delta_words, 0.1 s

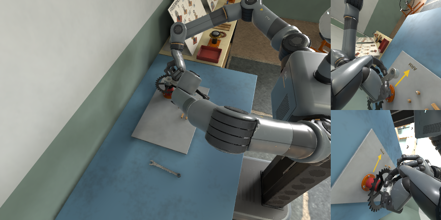R -1 742 772, -62 72 -31, 63 21 -75, 4, tips 15 30 109, 25 57 110, 6 44 68, -13 40 60. L 75 743 696, -28 94 21, -41 8 -91, 4, tips 17 -31 107, 25 -59 109, 6 -45 63, -14 -43 56. Camera 1682, -2 79 61, 100 3 0

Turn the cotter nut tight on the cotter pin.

R down 1 near 1 ccw 1 close 4t500503499i500500500m500500500 L left 1 down 1 near 1 tipaway 0 close 4t502491497i499511494m500500500r500500500
